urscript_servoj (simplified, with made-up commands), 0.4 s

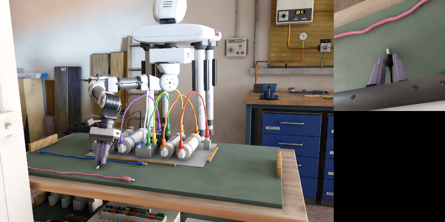R joints 57 91 -96 100 -108 70 53, 835 -68 42, 38 -3 -93, -10 -100 0, 17. Torso joints 671. Base. Camera 1785 527 429, -93 -32 -18, -32 95 -2
servoj([0.9892, 1.5879, -1.6670, 1.7507, -1.8764, 1.2258, 0.9286])
rq_move(217)
set_torso([0.671])
set_base([0.000, 0.000, 0.0000])

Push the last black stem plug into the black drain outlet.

servoj([0.9909, 1.6066, -1.6444, 1.7381, -1.8127, 1.2558, 0.8804])
rq_move(254)
